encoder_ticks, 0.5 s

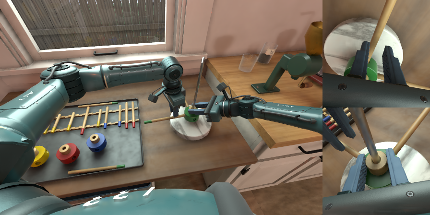R joints 84 15 -123 63 12 30 -108, 570 60 103, 14 87 -47, 99 -16 0, 30. L joints 73 32 -82 86 75 -81 6, 525 131 102, 8 -8 -99, 74 68 0, 22. Torso joints 424. Base. Head 21 45. Camera 105 29 555, 66 25 -71, 36 -93 0
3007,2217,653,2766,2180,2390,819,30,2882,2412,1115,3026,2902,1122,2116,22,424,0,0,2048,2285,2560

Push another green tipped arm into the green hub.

2945,2298,782,2976,2214,2005,797,20,2872,2530,1137,3077,2907,1116,2369,18,424,0,0,2048,2284,2560
